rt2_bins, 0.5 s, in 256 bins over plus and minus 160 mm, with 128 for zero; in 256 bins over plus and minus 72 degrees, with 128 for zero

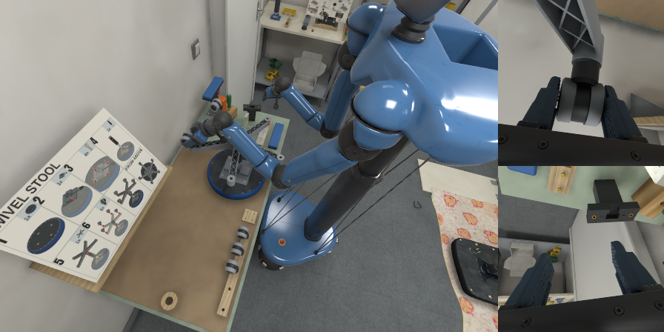R 366 -430 263, 23 -52 -82, 91 41 0, 72. L 660 70 351, 71 -1 -71, 0 100 0, 51. Base. Camera 310 678 1129, 7 -57 -82, -97 -22 7

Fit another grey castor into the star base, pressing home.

0 128 128 128 128 128 128 60 125 129 133 128 128 128 72 128 128 128
